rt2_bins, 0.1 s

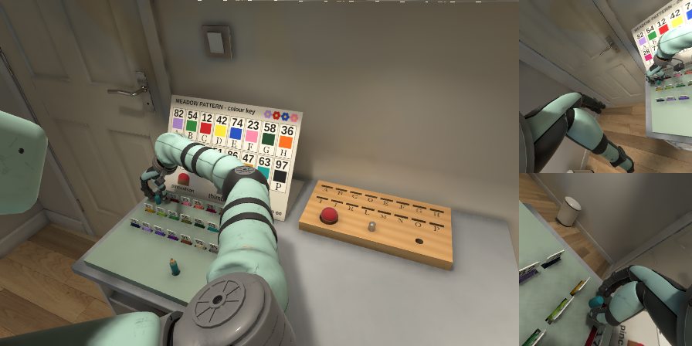R 690 -47 50, 0 0 -100, 56 83 0, 28, tips 13 19 104, 20 59 105, 6 60 105. L 447 124 344, 0 0 -100, -98 -19 0, 81, tips 13 10 103, 18 -89 104, 3 -90 105. Base. Camera -72 -242 639, 80 -12 -59, -18 -98 -5

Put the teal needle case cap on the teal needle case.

0 128 128 126 128 128 128 168 128 128 128 128 128 128 128 128 128 128 128 128 128 128 128 0 128 128 128 128 128 128 128 128 128 128 128 128
